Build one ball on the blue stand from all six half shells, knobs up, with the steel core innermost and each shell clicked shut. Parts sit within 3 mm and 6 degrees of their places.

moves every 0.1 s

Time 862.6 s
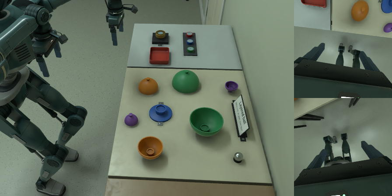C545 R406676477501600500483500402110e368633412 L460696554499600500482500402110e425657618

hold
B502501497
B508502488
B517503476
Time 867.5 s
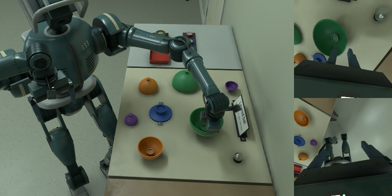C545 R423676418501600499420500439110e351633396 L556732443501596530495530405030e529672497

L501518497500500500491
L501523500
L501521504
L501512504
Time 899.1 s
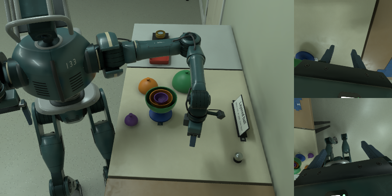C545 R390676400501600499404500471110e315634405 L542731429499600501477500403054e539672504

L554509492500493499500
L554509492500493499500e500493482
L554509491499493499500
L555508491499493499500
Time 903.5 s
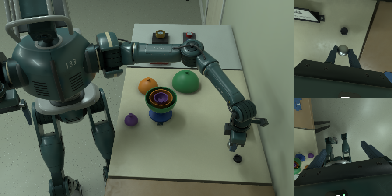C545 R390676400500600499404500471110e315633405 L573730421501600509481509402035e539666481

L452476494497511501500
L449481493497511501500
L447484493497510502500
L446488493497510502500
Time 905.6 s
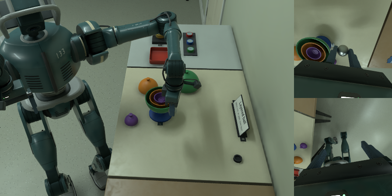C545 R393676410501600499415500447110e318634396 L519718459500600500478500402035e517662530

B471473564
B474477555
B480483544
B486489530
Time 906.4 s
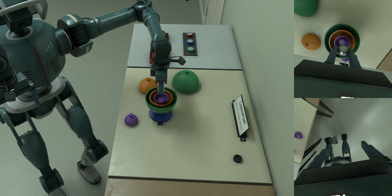C545 R393676416501600500425500434110e323634389 L510718486500600500495500400035e492662559

hold
hold
hold
L501505502
L501510503
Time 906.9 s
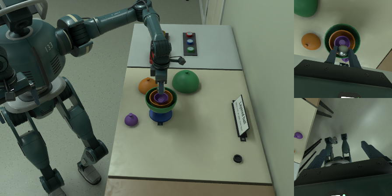C545 R393676416501600500425500434110e323634389 L510719486500600500495500400035e492663559

L501514503
L501514502
L501511501
L500507501
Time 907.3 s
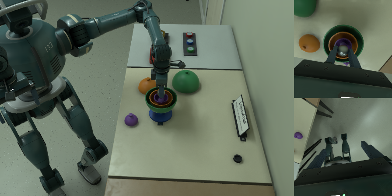C545 R393676417501600500425500434110e323634389 L510725487500600500495500400035e492664560

hold
L500501500
hold
hold
hold
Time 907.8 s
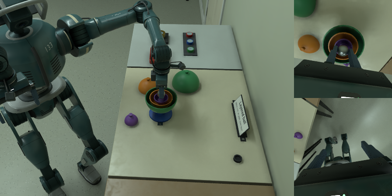C545 R393676416501600500425500434110e323634389 L510726487500600500495500400035e492665560

L499505499
L499510498
L499510498
L500506499
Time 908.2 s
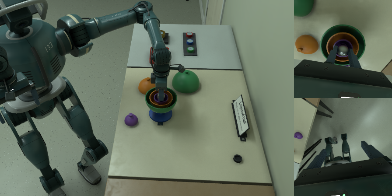C545 R393676416501600500425500434110e323634389 L510729487500600500495500400035e492665559

L500503500
hold
hold
hold
L500500500500500500510
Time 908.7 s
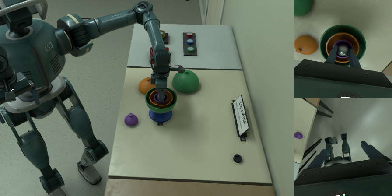C545 R393676417501600499425500434110e323634389 L510730487500600500495500400035e492666559

L500500500500500500507
hold
hold
hold
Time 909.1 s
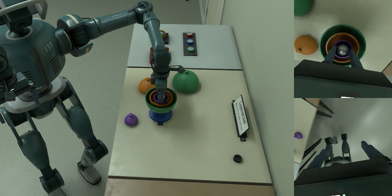C545 R393676417501600499425500434110e323634389 L510730487500600500495500400042e492666559

hold
L499491500
L495484499
L484484495
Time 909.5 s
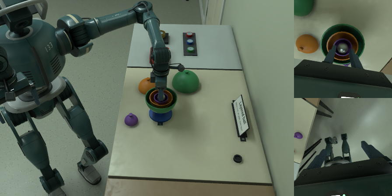C545 R393676417501600499425500434110e323634389 L509727486500600500495500400042e492665559

L472490491500500500494
L462495486e502492491
L455500485e503490487
L454507485
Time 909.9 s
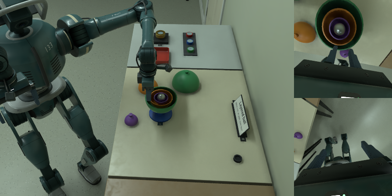C545 R393676416501600500425500434110e323634389 L494724481500600500495500400036e493662556

L456515486
L463525487
L471532490
L483532494
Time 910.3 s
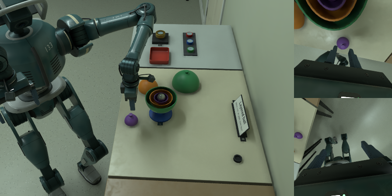C545 R393676416501600499425500434110e323634389 L478734476500600500495500400036e496662546

L492526498
L498516500
L500508500
L501504499
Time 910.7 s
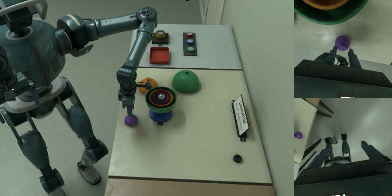C545 R393676417501600499425500434110e323634389 L475742475500600500495500400036e497665544

hold
hold
hold
L500506501
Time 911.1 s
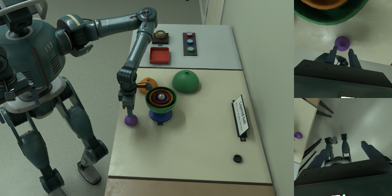C545 R393676417501600499425500434110e323634389 L476742475500600500495500400036e497665544

L499512502500500500492e501501499
L500514502e501501498
L500512500
L500508500
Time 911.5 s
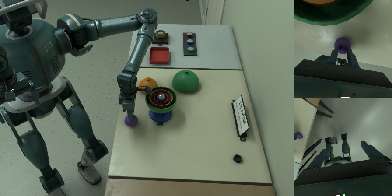C545 R393676416501600500425500434110e323633389 L475748475500600500495500400028e497666542

hold
hold
L500499500500500500472
hold
hold
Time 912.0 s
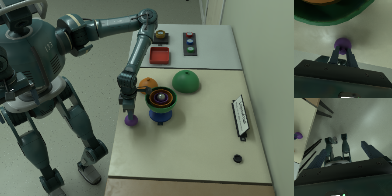C545 R393676416501600500425500434110e323633389 L475748476500600500495500400019e497666542

hold
hold
hold
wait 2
L500491500
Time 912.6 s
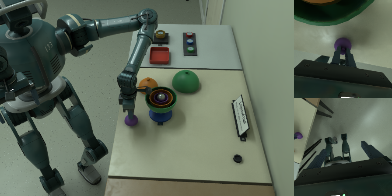C545 R393676416501600499425500434110e323633389 L475748476500600500495500400016e497666542

L501479500
L502466500
L504456501
L508451502
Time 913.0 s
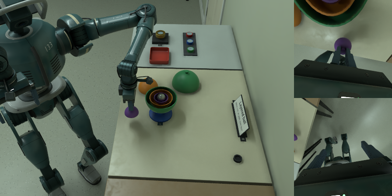C545 R393676416501600500425500434110e323633389 L477732476500600500495500400016e496662546

L514451504e494486515
L522455507e494490517
L531461511e494495518
L540473513
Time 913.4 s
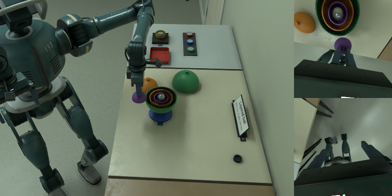C545 R393676417501600499425500434110e323634389 L488713480500600500494500400016e493658554

L545485515
L546497515
L543506514
L531514510
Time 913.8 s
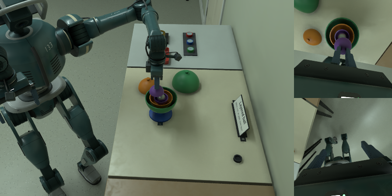C545 R393676417501600499425500434110e323634389 L507713486499600500495500400016e492661559

L519517506
L508514503
L503508501
L500504500
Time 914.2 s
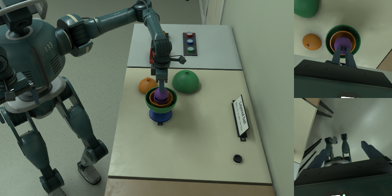C545 R393676417501600499425500434110e323634389 L510718487500600500494500400016e492663560

hold
hold
hold
L499504499
L499508499
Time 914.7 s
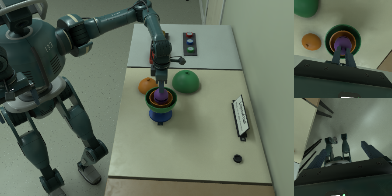C545 R393676417501600499425500434110e323634389 L510719487500600500495500400016e492664560

L500509500
L500508500
L500510500
L500512500
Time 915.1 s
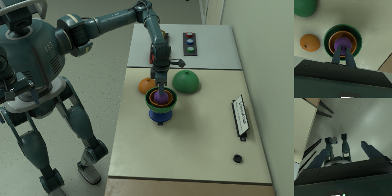C545 R393675417501600499425500434110e323634389 L510722487500600500495500400016e492664560

L500517500
L501521501e500501500
L500522502
hold
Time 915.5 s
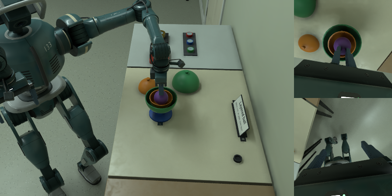C545 R392676417501600499425501434110e323633389 L510722486502600498494499400016e492664560

hold
hold
L500511501501500501500
L500501501500500500500
L500496500
